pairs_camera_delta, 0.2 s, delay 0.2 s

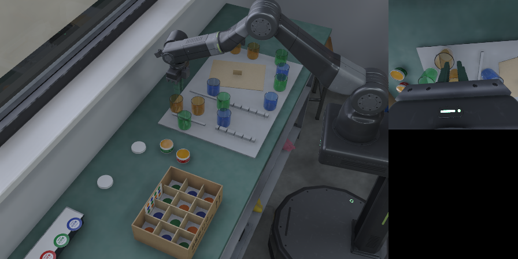R -62 -163 1742, 1 69 72, 43 -65 62, 18. Base. Camera 2066, -1 -69 -72

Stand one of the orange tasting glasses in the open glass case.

position x=+1 y=+17 z=+18 | base forward=+0 left=+0 turn_left=+0.0
